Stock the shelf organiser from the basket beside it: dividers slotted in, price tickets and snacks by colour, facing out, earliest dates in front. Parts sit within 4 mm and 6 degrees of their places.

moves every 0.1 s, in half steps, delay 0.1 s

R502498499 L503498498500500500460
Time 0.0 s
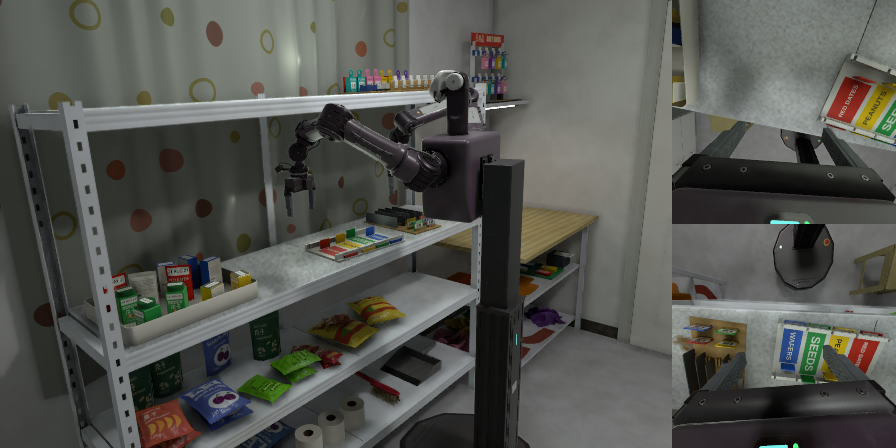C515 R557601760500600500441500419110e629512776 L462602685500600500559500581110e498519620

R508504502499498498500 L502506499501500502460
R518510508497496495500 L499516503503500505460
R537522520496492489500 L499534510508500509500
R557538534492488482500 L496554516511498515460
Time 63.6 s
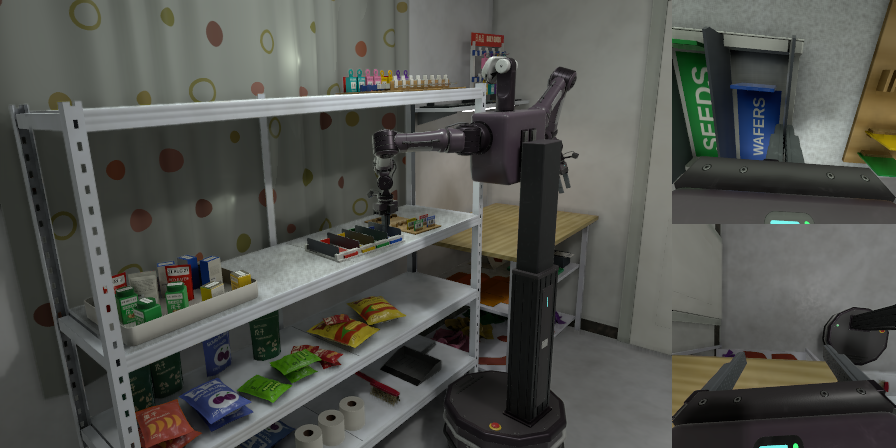C515 R769627853526595485440504420110e745496825 L544648778499600500576500565003e540546712

L501536497
L501534497
L501520497
L501508497
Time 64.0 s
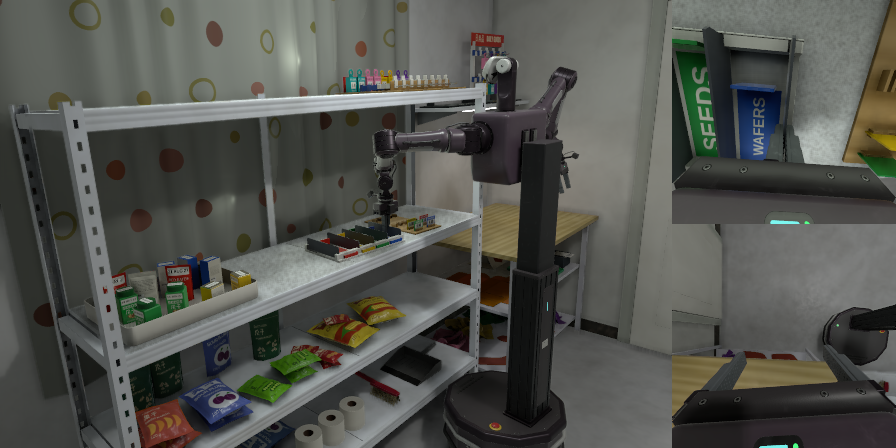C515 R769627853526595485440504420110e745496825 L544648778499600500576501565003e540547713

L501504497
hold
hold
hold
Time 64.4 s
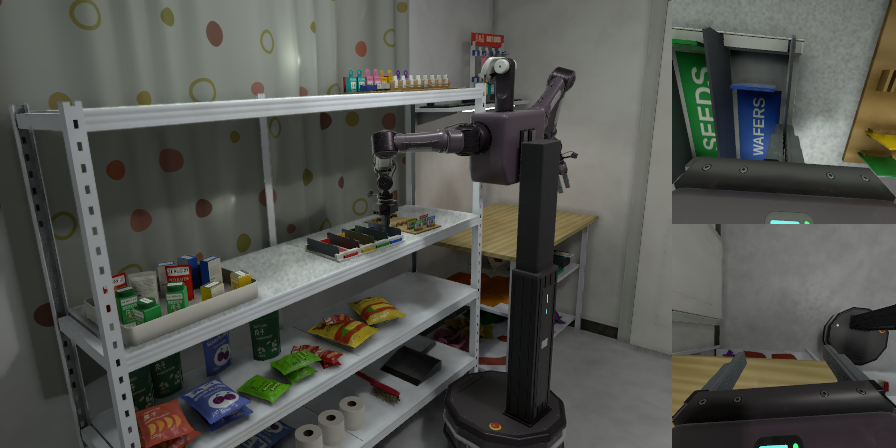C515 R768627853526595485440504420110e745496825 L544648778500600500576500565003e540547712

L502504499500500500510
hold
hold
L501504497
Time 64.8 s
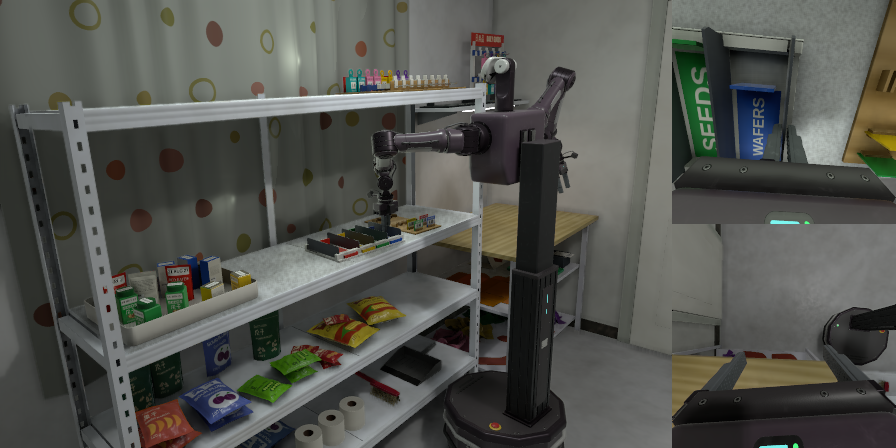C515 R768627853526595485440504420110e745496825 L544649778499600500576500565013e540547712

hold
hold
hold
hold
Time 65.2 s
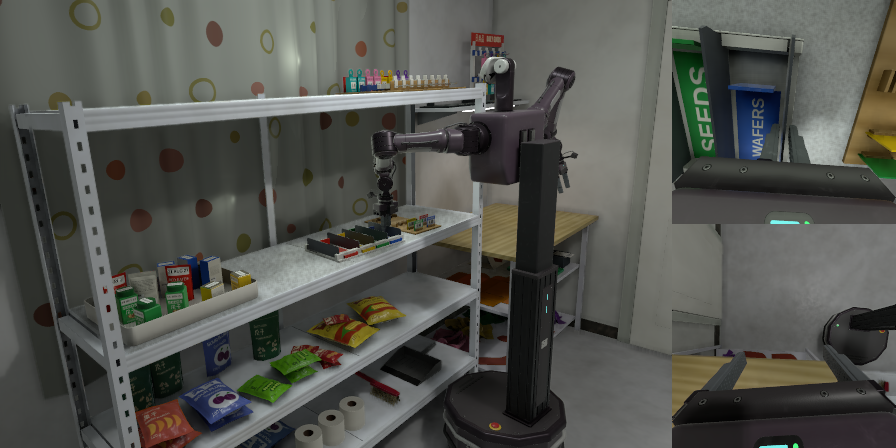C515 R768627853526595485440504420110e745496825 L544649778500600500576500565013e540547712

L499486498500500500503
L499470498
L502448499501502497500
L506434503502506496500
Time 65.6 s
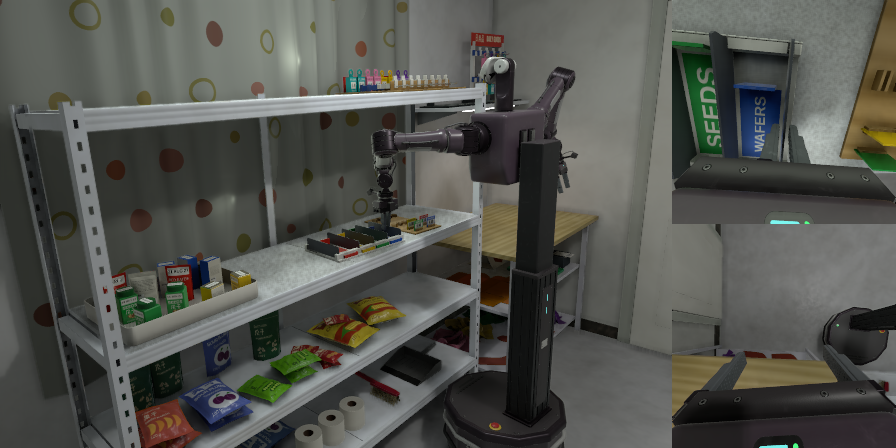C515 R768627854526595485440504420110e745496825 L544645778500600500576500565013e540546711

L520450514502516496500e501478509
L531476526503528498500e498486524
L536492535503534498500e498490536
L539498535502536499500e498494545
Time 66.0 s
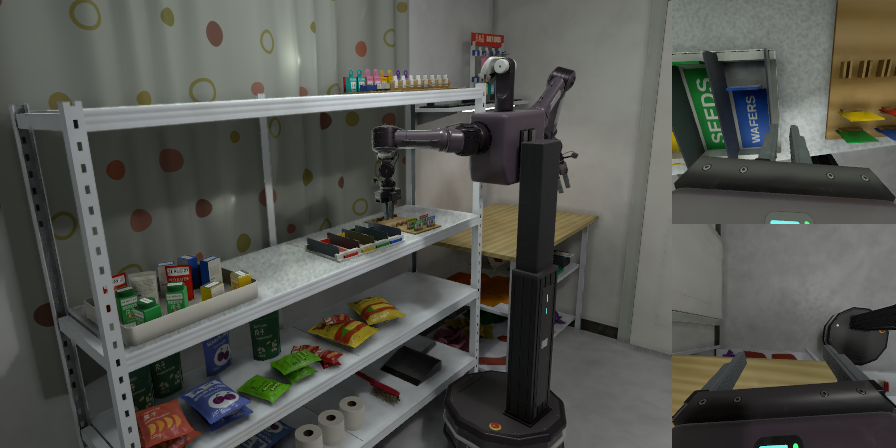C515 R768627853526595485440504420110e745496825 L549636783502600502585497552016e540542711

L540500533501536502500
L540500530501536502500
L542498529501538502500
L541498527501538502500
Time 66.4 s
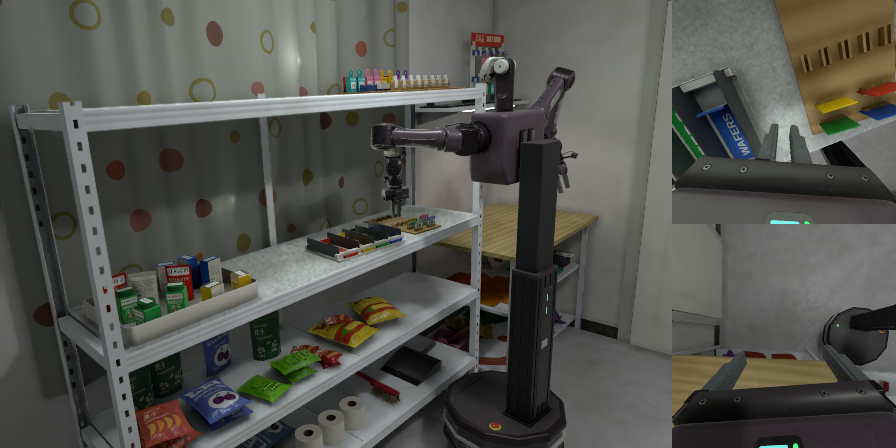C515 R768627854526595485440504420110e745496825 L558635791502600502596497526016e540541721

L543500526501536502500
L543500526501536502500
L543500523501536502500
L542500522501536502500e509492543
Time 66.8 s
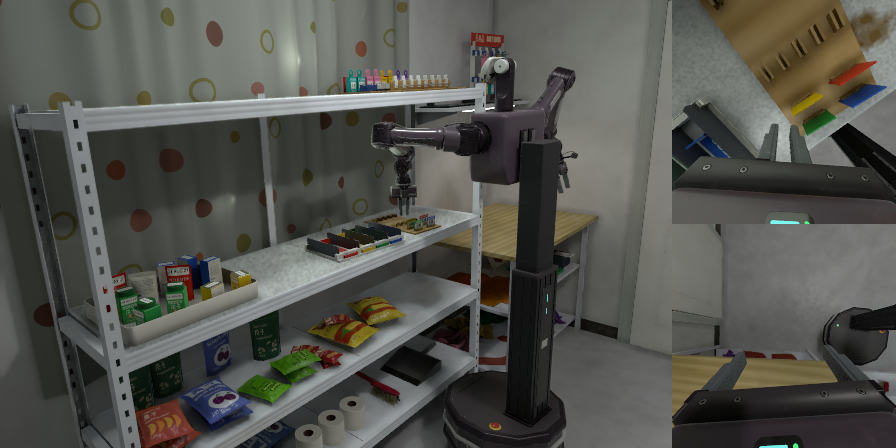C515 R768627853526595485440504420110e745496825 L567635797501600502600499498016e541540731

L544500521503536501500e512490544
L546498520502536499500
L546498520500536500500
L546498520500536500500
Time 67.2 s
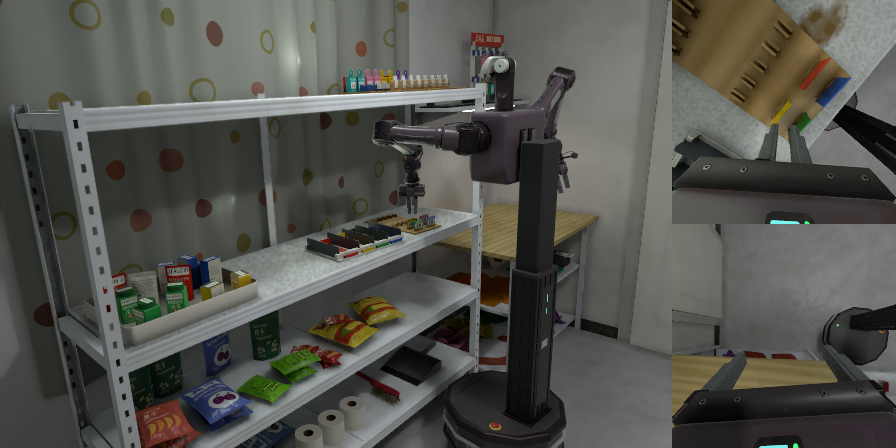C515 R768627853526595485440504420110e745496825 L577635803501600502595499470016e543539740

L548500519500536500500
L548500516501536502500
L549498513503536501500
L548498511502536499500
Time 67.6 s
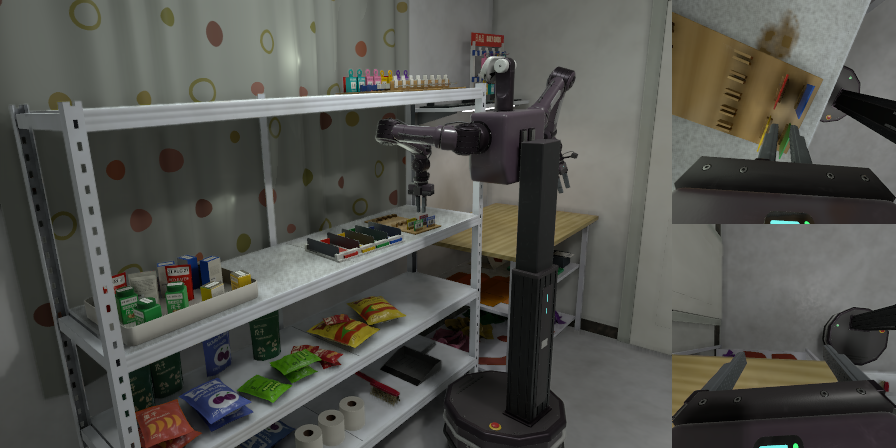C515 R768627854526595485440504420110e745496825 L588636807501600502583500444016e547538750

L545502511500534500500
L540504509498530501500e523496540
L528510505498518501500e522496534
L513516502498508504500e514504524
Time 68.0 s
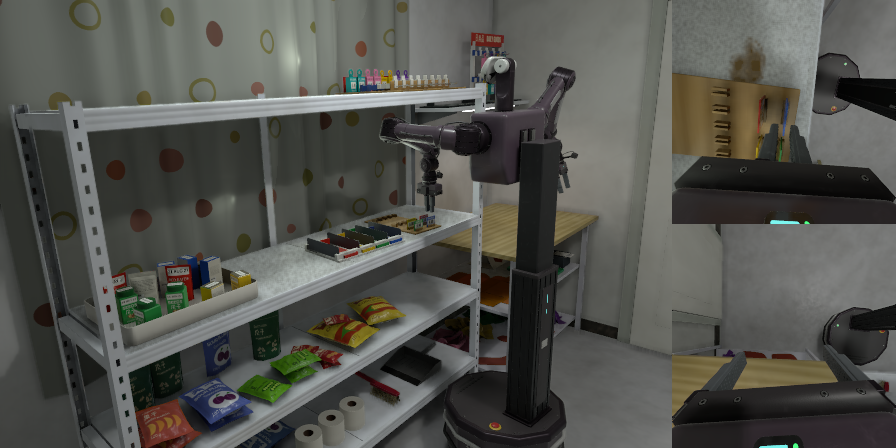C515 R768627853526595485440504420110e745496825 L598636810501600501567500426016e551538758

L503510498e508506514
L500502496
hold
hold
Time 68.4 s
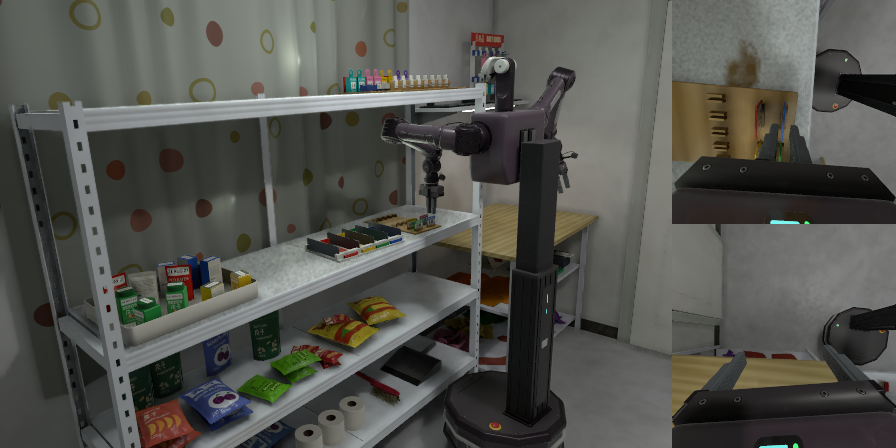C515 R768627854526595485440504420110e745496824 L599638810500600500566500425016e553538761

L498508497
L498518497
L498528497499502498500
L498532497
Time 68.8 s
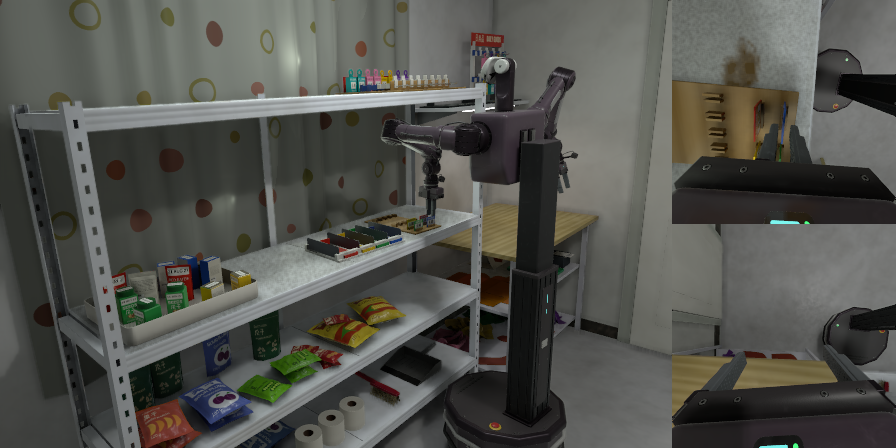C515 R768627853526595485440504420110e745496825 L598641810500600500566500425016e553540761

L498528497
L501520497
L501510497
hold
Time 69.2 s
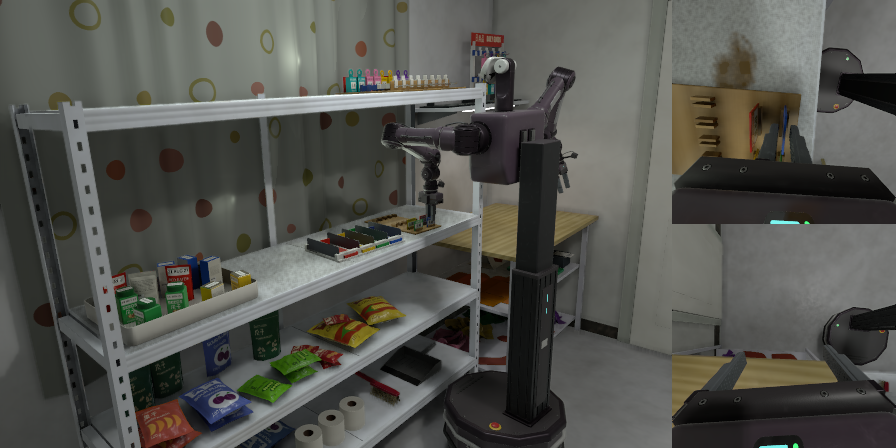C515 R768627853526595485440504420110e745496825 L598647810500600499565499424016e553543762

hold
hold
L498498497500500500484
hold
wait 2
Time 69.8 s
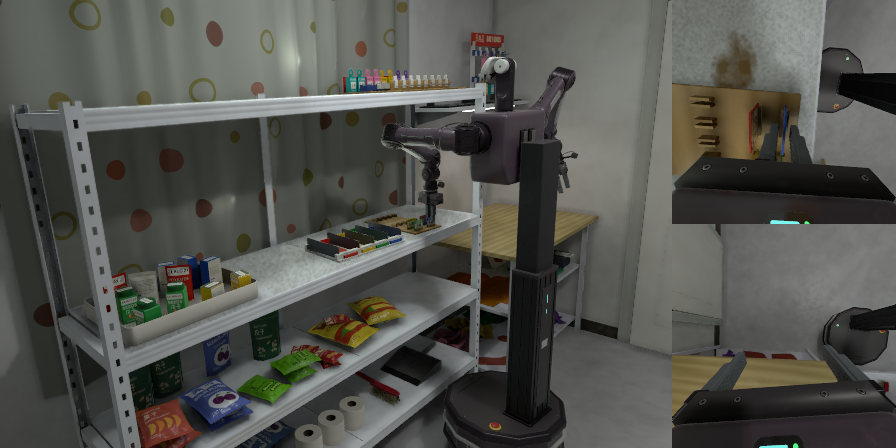C515 R768627853526595485440504420110e745496825 L598647810500600499565499424016e553544762

hold
hold
hold
hold
L501500497
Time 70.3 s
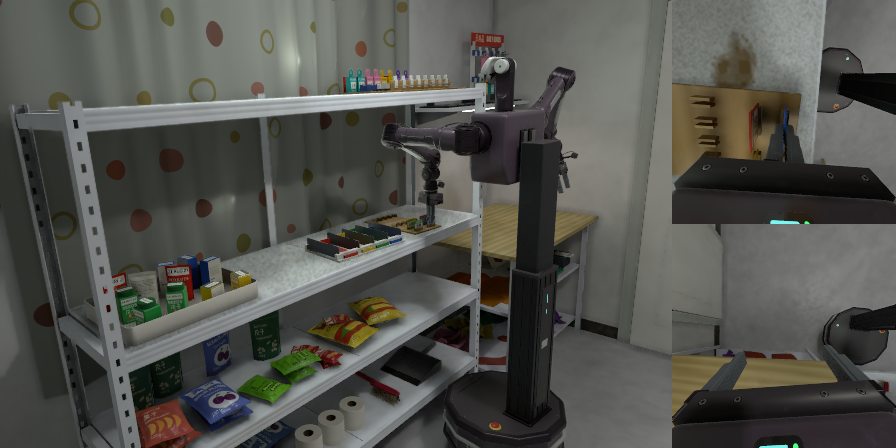C515 R768627853526595485440504420110e745496825 L598647810500600499565499424003e553544762

hold
hold
L501486497
L501472497
L501452497503500498500
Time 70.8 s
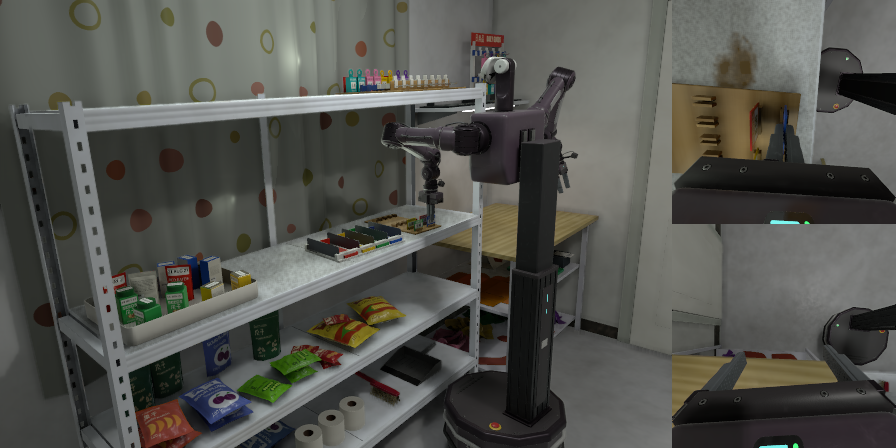C515 R768627854526595485440504420110e745496825 L598645810500600499565499424003e553543762

L500436496505500497500e490464478
L497430495511500491500e482462460
L493432492516500488500
L466448478515500489500
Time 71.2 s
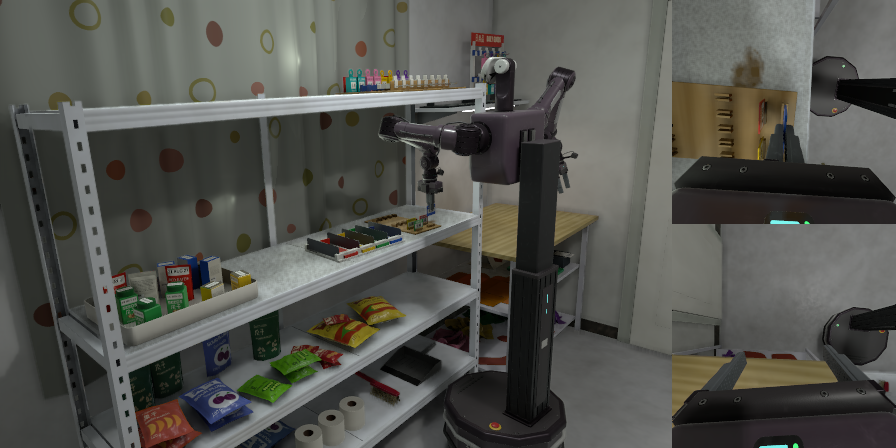C515 R768627854526595485440503420110e745496824 L598631810505600506565501424003e550536756

L439466462512500493500
L423482450508500498500
L415494440504498502500
L415500436503498505500e489500405
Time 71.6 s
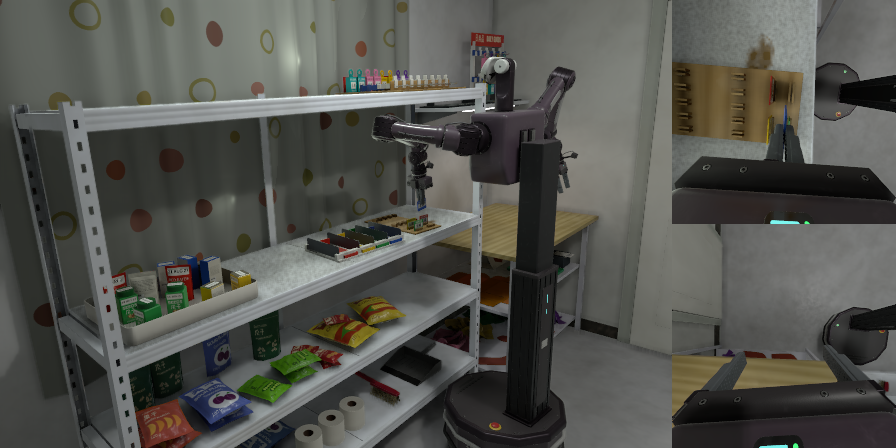C515 R768627853526595485440504420110e745496824 L584625802509599514566505425003e542534734

L418500434501500506500e494498402
L424500428500500504500e501508402
L427500422500500504500e508516398
L432500414501500506500e518516395
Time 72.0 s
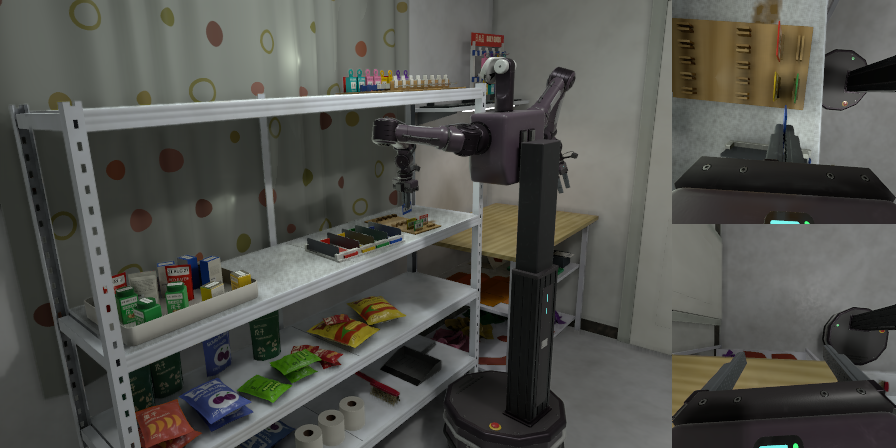C515 R768627854526595485440504420110e745496825 L566625787505599516566508425003e541535711

L441500409501500506500
L454500404500500504500
L464502401499498505500
L478510406496498505500
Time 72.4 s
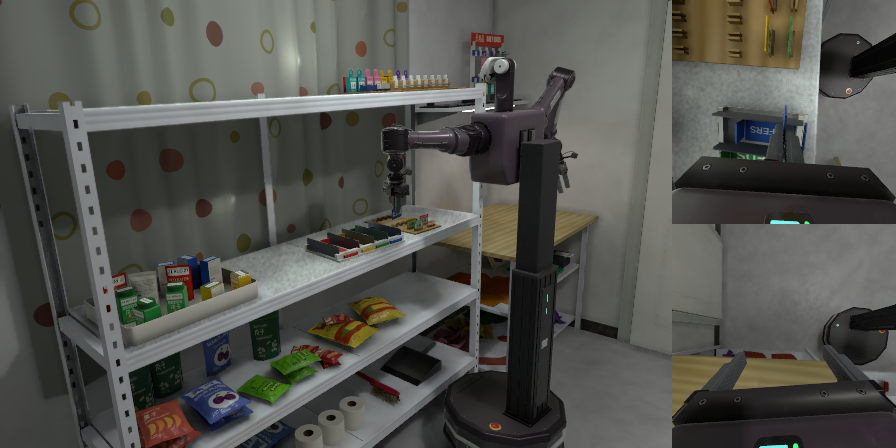C515 R768627853526595485440504420110e745496825 L554625767502599516565511425003e547541686

L489522421490500503500
L496542454482500501500
L498554485479500500500
L498546501484500500500
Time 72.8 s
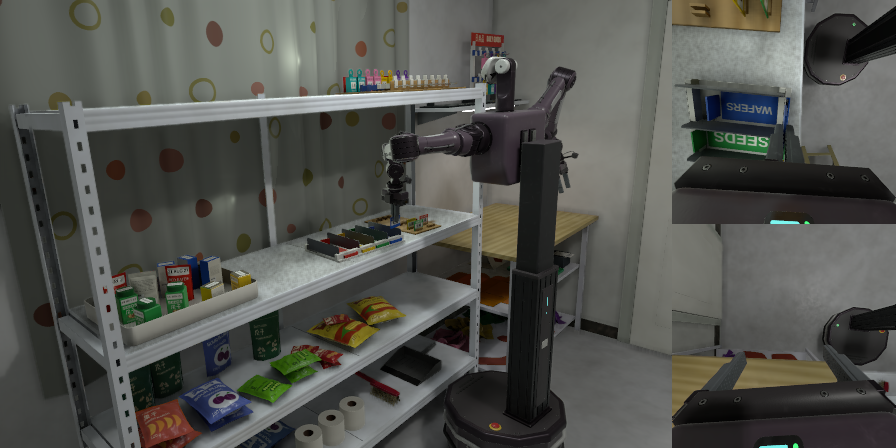C515 R768627853526595485440504420110e745496825 L552632753500600507565506424003e553546675

L501530502488500500500
L503512498
L503502494
hold
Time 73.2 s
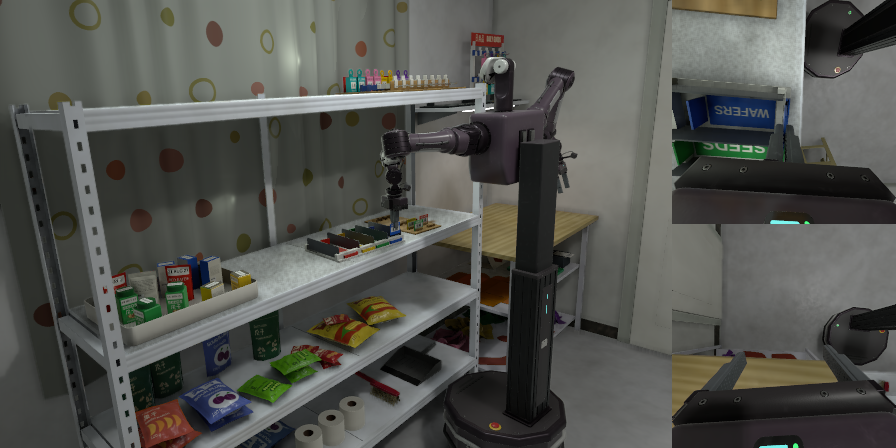C515 R768627854526595485440504420110e745496825 L551638754500600500565500424003e548544684

hold
L500500500
hold
hold
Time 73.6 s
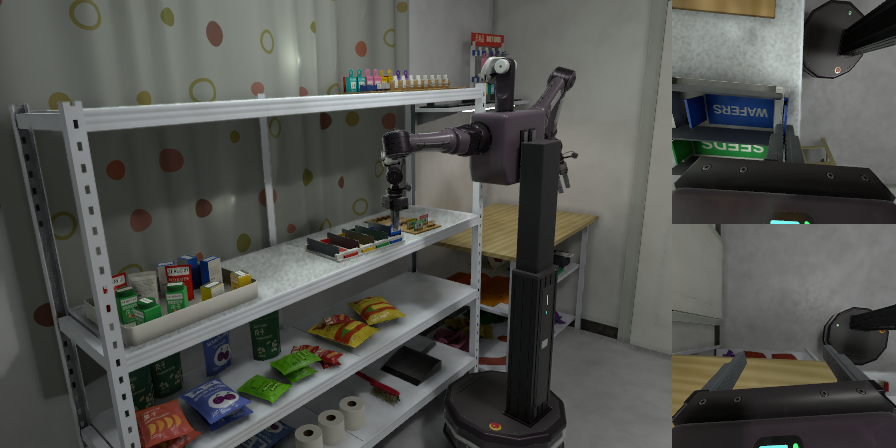C515 R768627853526595485440504420110e745496825 L552638753500600500565500424003e548544684

hold
L502506496
L502516499500498500500
L502520499
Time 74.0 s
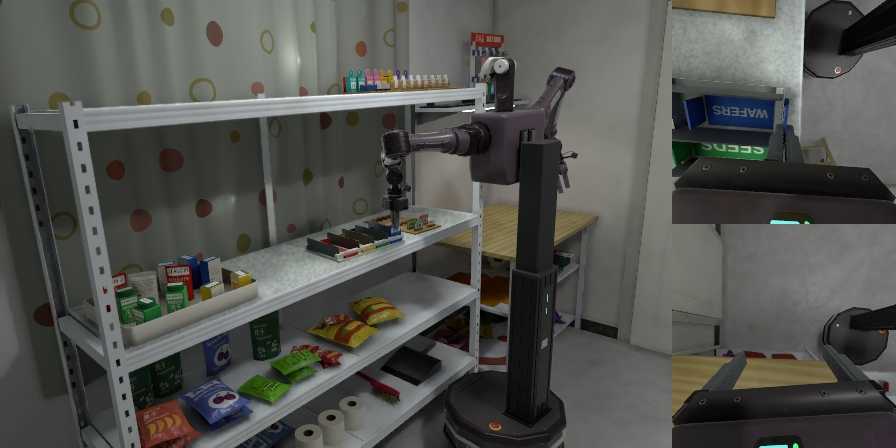C515 R768627853526595485440504420110e745496825 L552639753500600500565500424003e548545684

L499522498
L499522498
L501522497
L501518497
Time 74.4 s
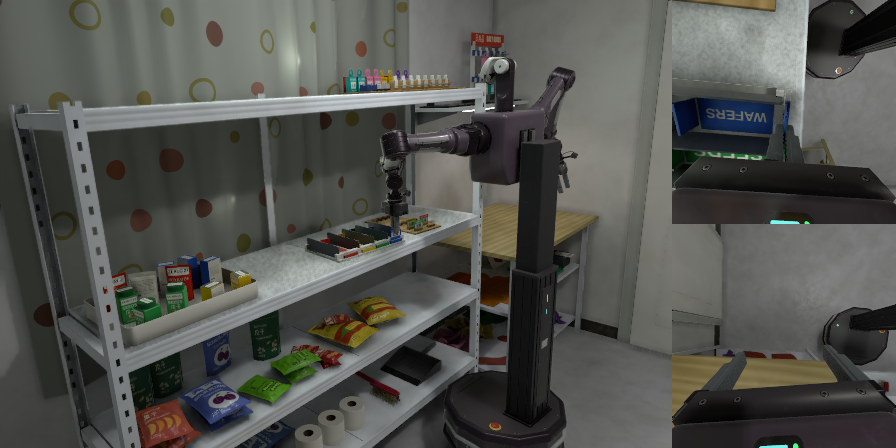C515 R768627853526595485440504420110e745496825 L552644753500600500566500425003e547545686

L501514497
L502508499
L502502499
hold
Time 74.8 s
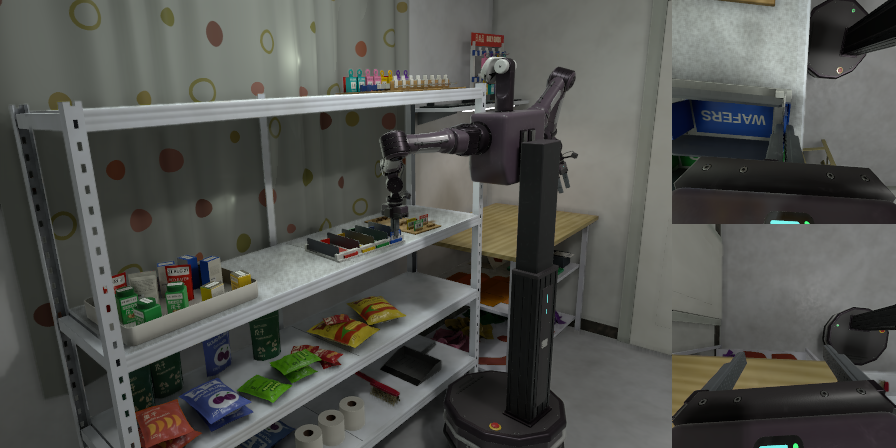C515 R768627853526595485440504420110e745496825 L552646753500600500566500425003e547546687

hold
L502502499500500500513
hold
hold
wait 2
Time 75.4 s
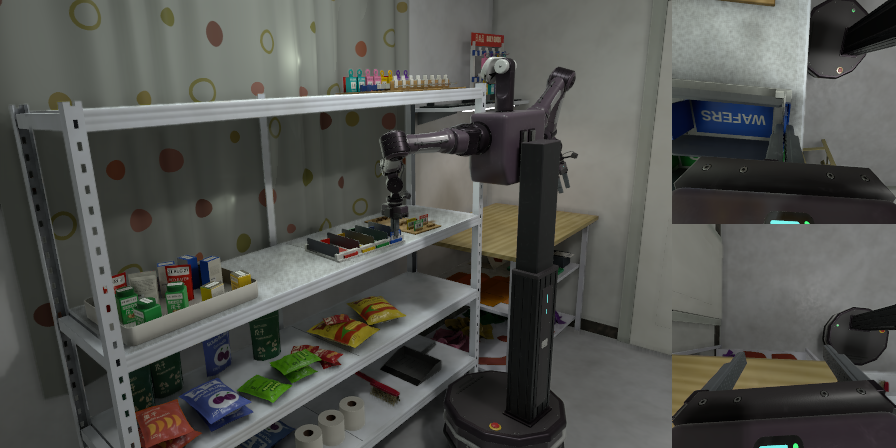C515 R768627853526595485440504420110e745496825 L552646753500600500566500425004e547546687

L501500497
hold
hold
L501488497
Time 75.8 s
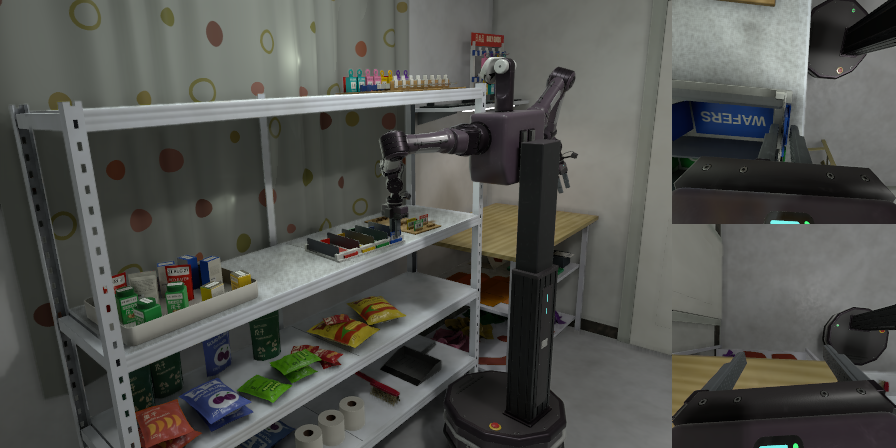C515 R768627853526595485440504420110e745496825 L552647754500600500566500425016e546546687

L501474497
L501452502502500499500
L503440510504500500500
L511456542504500500500
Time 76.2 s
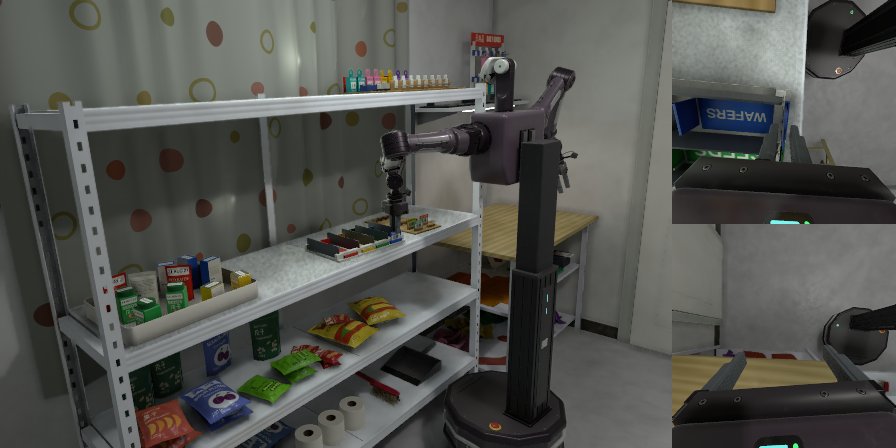C515 R768627853526595485440504420110e745496825 L552641754500600500566500425016e548545685

L518482575
L531496590
L545500590501500497500
L556500581e482484601
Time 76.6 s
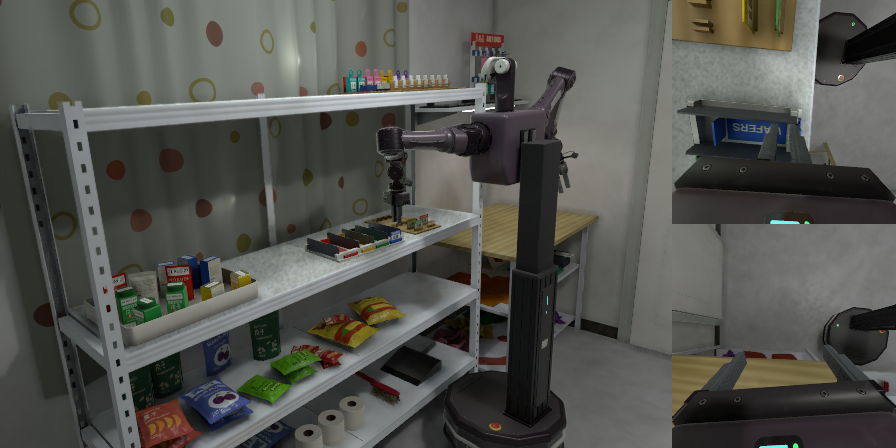C515 R768627853526595485440504420110e745496825 L556635768500600502566502425016e542542699

L563498572
L568498567500498500500
L572500560
L566500554
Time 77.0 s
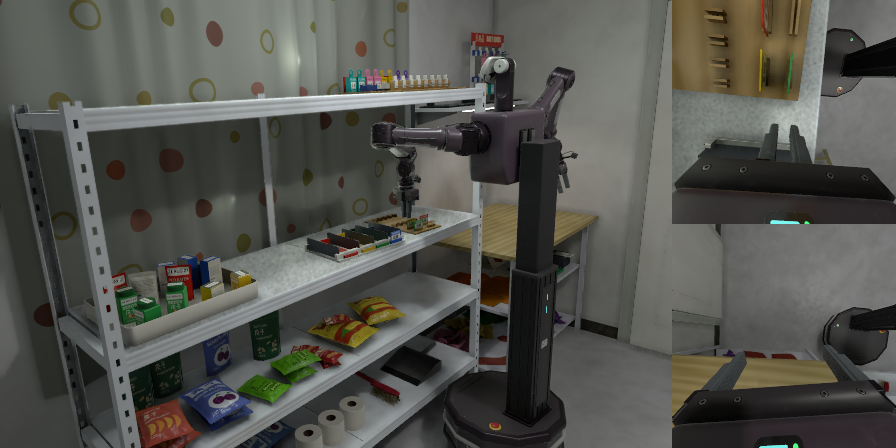C515 R768627854526595485440504420110e745496825 L569635786501600502566501425016e540540722

L555504544
L536512526498500501500
L515516510497500502500
hold
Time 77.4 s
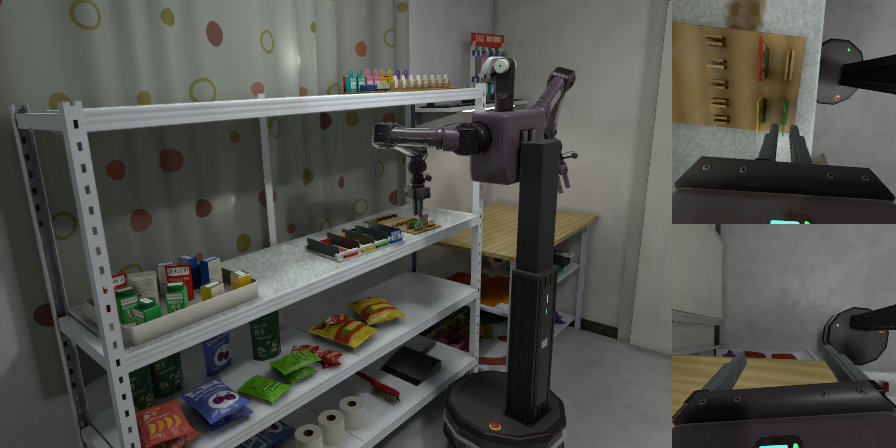C515 R768627854526595485440504420110e745496825 L582637796500600501567500425016e542541738

L500502496
hold
hold
L501508497e500496504
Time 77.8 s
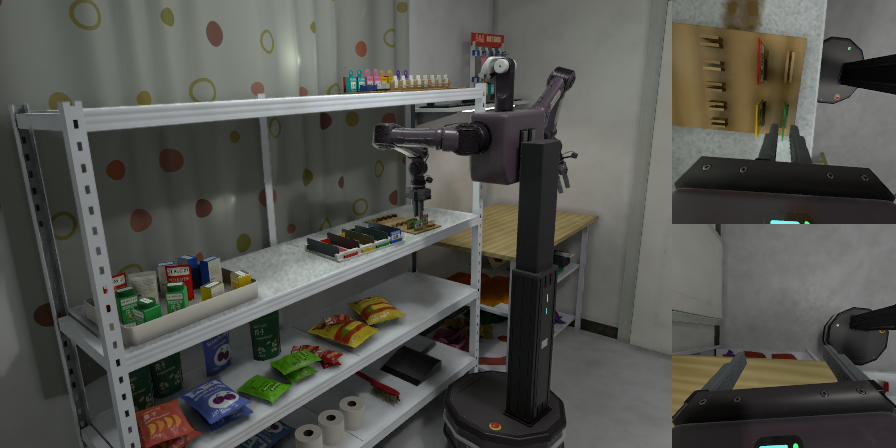C515 R768627853526595485440504420110e745496825 L582638796500600500567500425016e543542740

L499518498
L498528497
L498534497
L500530496
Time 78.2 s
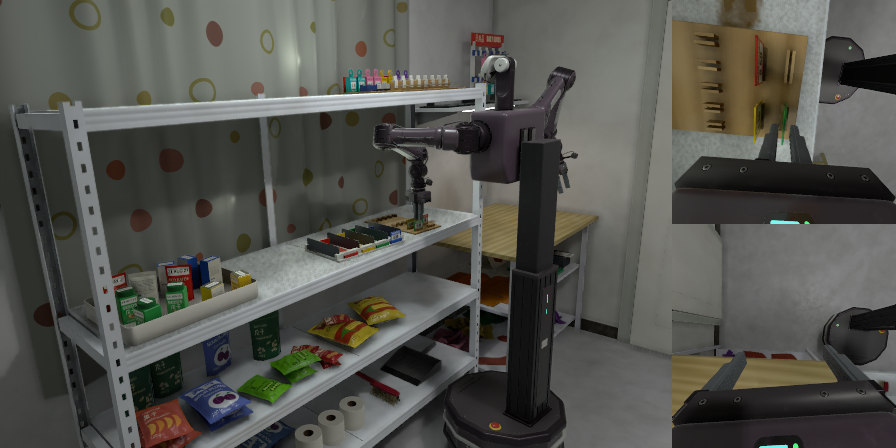C515 R768627854526595485440503420110e745495825 L582642796500600500567500425016e543543741

L500520496
hold
L501502497
hold
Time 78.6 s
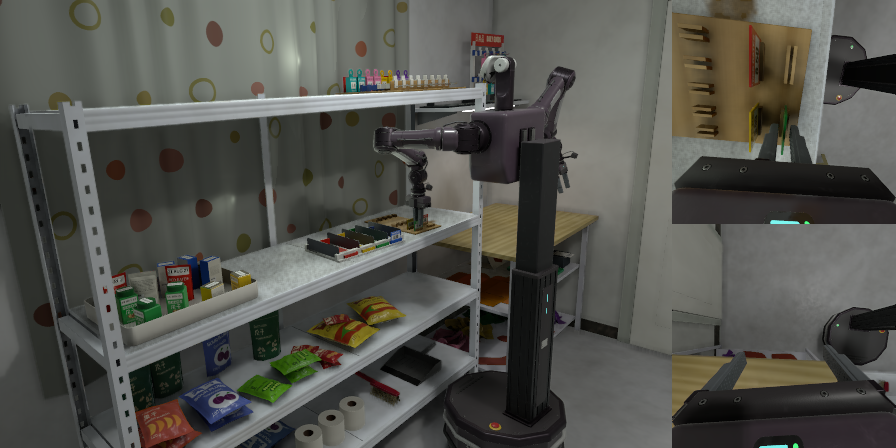C515 R768627853526595485440504420110e745495825 L582647796500600500567500425016e543546742

hold
L500498496500500500484
hold
hold
L499498498
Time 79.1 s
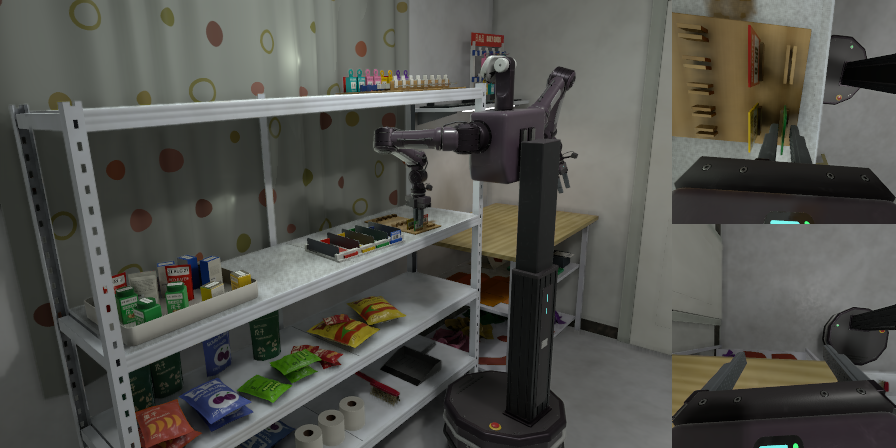C515 R768627853526595485440504420110e745495825 L582647796500600500567500425012e543546742

hold
hold
hold
hold
L501488497
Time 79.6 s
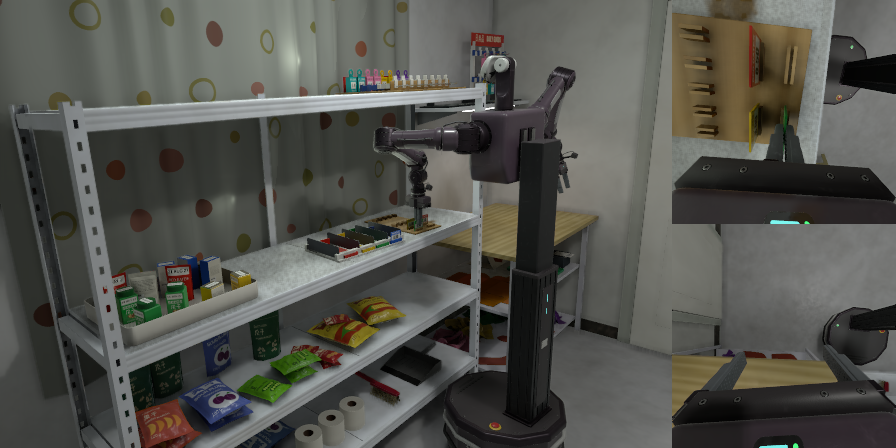C515 R768627853526595485440504420110e745495825 L582647796500600500567500425003e543546742

L501472497
L500454496502500499500
L500440496503500498500
L498432497510500494500
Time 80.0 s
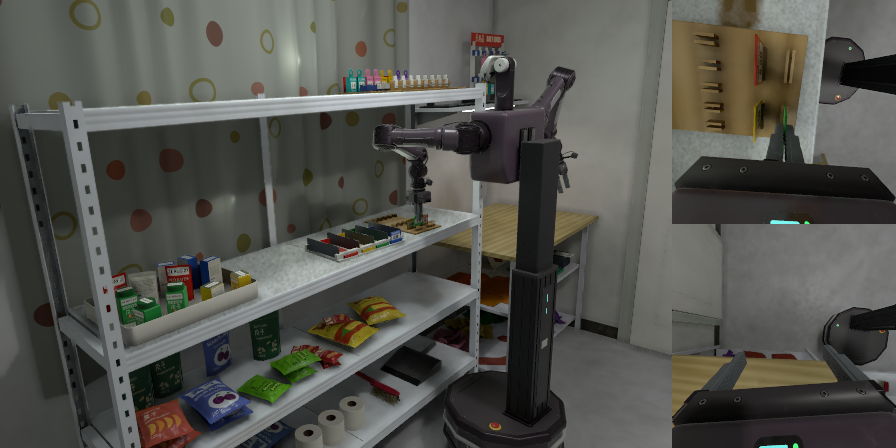C515 R768627854526595485440504420110e745495825 L582639796501600501567500425003e543543740

L493434492517500490500
L475446480517500490500
L450462464513500495500e493486400
L432480449509500499500
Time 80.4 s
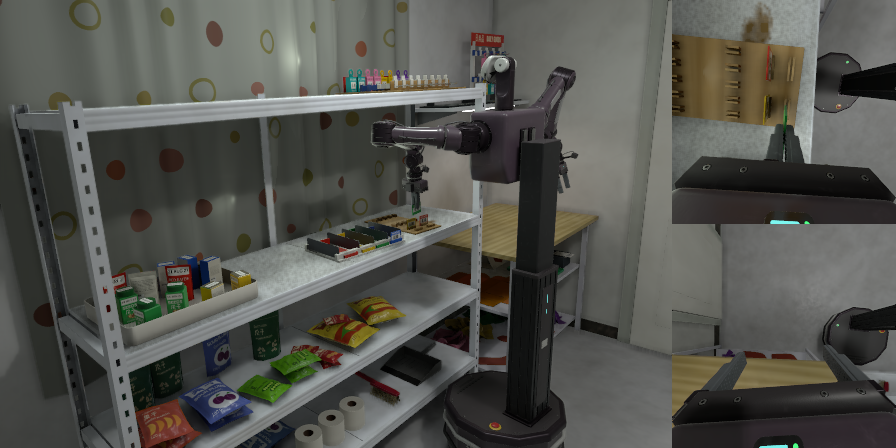C515 R768627853526595485440504420110e745495825 L578626794506599512567505426003e540539725

L422494441505500504500
L421500435501500506500
L424500428501500506500
L430500423501500506500
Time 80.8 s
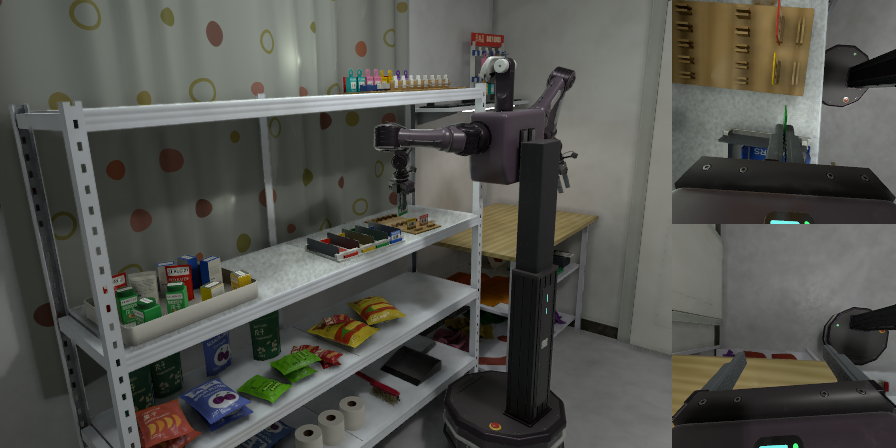C515 R768627853526595485440504420110e745496825 L561625781504599516566509426003e542539702

L434500418500500507500e532512412
L439500415500500507500
L445500412500500507500
L452500408499500505500
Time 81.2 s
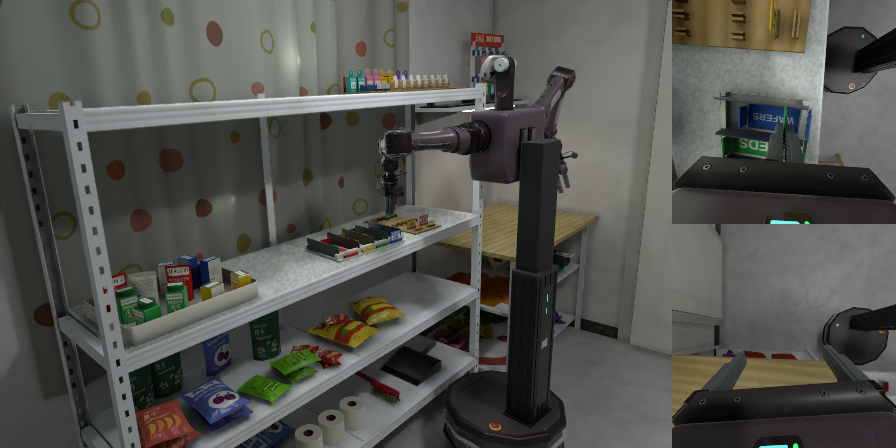C515 R768627853526595485440504420110e745495825 L546625762499599516566513426003e550543682

L458500407497500506500
L465512416493500504500
L476526431489500502500
L486542460485500497500
